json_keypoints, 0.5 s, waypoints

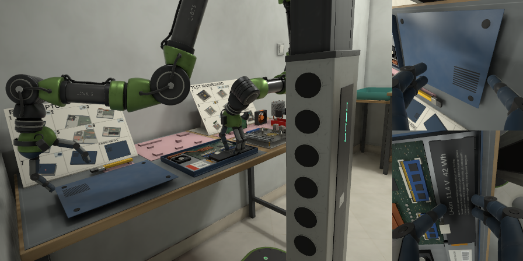R 199 21 38, 4 0 -100, -98 17 -4, 39, tips 0 -26 145, 12 30 147, -12 30 147. L 367 556 98, -9 -47 -88, 15 87 -48, 96, tips 0 57 145, 12 -56 146, -12 -55 146. Base. Camera -351 770 343, 68 -69 -24, -73 -68 -9
{"right": {"points": [194.6, 20.5, 157.4, 228.2, 15.9, 38.6, 170.2, 25.9, 36.4], "thumb": [0.0, -26.3, 145.4], "index": [11.5, 29.7, 147.0], "middle": [-11.5, 29.7, 147.2]}, "left": {"points": [377.1, 611.9, 203.5, 375.2, 605.9, 70.4, 357.9, 505.5, 125.6], "thumb": [0.0, 57.3, 145.3], "index": [11.5, -55.7, 146.4], "middle": [-11.5, -55.5, 146.4]}, "base": [0.0, 0.0, 0.000]}

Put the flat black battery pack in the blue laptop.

{"right": {"points": [201.7, 21.7, 153.9, 220.8, 18.0, 33.4, 177.5, 25.5, 34.4], "thumb": [0.0, 2.2, 133.1], "index": [11.5, 6.4, 139.8], "middle": [-11.5, 5.4, 139.1]}, "left": {"points": [376.9, 612.0, 203.5, 375.2, 606.0, 70.3, 357.8, 505.5, 125.6], "thumb": [0.0, 57.7, 145.3], "index": [11.5, -56.0, 146.3], "middle": [-11.5, -56.2, 146.3]}, "base": [0.1, 0.0, 0.000]}
